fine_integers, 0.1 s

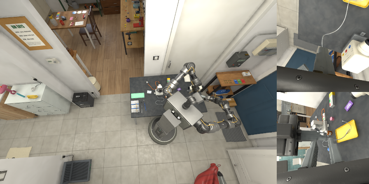R 498 -5 317, -26 86 -43, 55 -23 -80, 25. L 472 52 287, 24 -24 -94, 49 87 -10, 0. Base. Camera -541 -51 1779, 25 38 -89, 80 -60 -3
49763,-481,31733,-18708,-7552,-1096,2454,47184,5198,28692,6904,27417,-2590,0,0,0,0

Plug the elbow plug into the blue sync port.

49852,-412,31610,-18610,-7655,-1114,1754,47189,5152,28658,6904,27421,-2588,42,12,0,-2
